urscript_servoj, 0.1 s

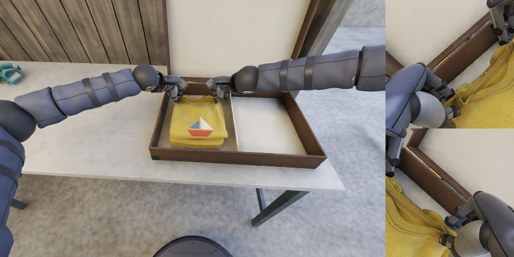R joints 110 31 -125 96 53 -36 83, 650 -94 74, 17 13 -98, 96 19 20, 4, tips 16 36 124, 22 55 127, 7 55 127, -13 50 122, -29 53 110. L joints 83 33 -87 93 51 -53 55, 653 57 73, 16 -15 -98, -93 30 -20, 3, tips 16 -36 125, 21 -54 126, 4 -54 126, -13 -51 122, -29 -53 110. Torso joints 556. Base. Head 0 49. Camera 127 0 485, 66 0 -75, 0 -100 0
servoj([1.9273, 0.5377, -2.1822, 1.6816, 0.9247, -0.6368, 1.4502]) # right
rq_move(244) # right
set_thumb([0.016, 0.036, 0.124]) # right
set_index([0.022, 0.055, 0.127]) # right
set_middle([0.007, 0.055, 0.127]) # right
set_ring([-0.013, 0.050, 0.122]) # right
set_little([-0.029, 0.053, 0.110]) # right
servoj([1.4516, 0.5751, -1.5117, 1.6153, 0.8830, -0.9184, 0.9573]) # left
rq_move(247) # left
set_thumb([0.016, -0.036, 0.125]) # left
set_index([0.021, -0.054, 0.126]) # left
set_middle([0.004, -0.054, 0.126]) # left
set_ring([-0.013, -0.051, 0.122]) # left
set_little([-0.029, -0.053, 0.110]) # left
set_torso([0.556])
set_base([0.000, 0.000, 0.0000])
set_head([-0.0010, 0.8497])

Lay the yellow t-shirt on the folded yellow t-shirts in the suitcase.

servoj([1.9110, 0.5270, -2.1639, 1.6319, 0.9866, -0.6271, 1.3791]) # right
rq_move(170) # right
set_thumb([0.015, 0.019, 0.125]) # right
set_index([0.021, 0.073, 0.127]) # right
set_middle([0.005, 0.070, 0.126]) # right
set_ring([-0.013, 0.072, 0.123]) # right
set_little([-0.028, 0.073, 0.110]) # right
servoj([1.4568, 0.5539, -1.5105, 1.5611, 0.9256, -0.9086, 0.9158]) # left
rq_move(170) # left
set_thumb([0.015, -0.019, 0.125]) # left
set_index([0.021, -0.073, 0.126]) # left
set_middle([0.004, -0.071, 0.125]) # left
set_ring([-0.013, -0.072, 0.122]) # left
set_little([-0.028, -0.077, 0.110]) # left
set_base([0.000, 0.000, 0.0005])
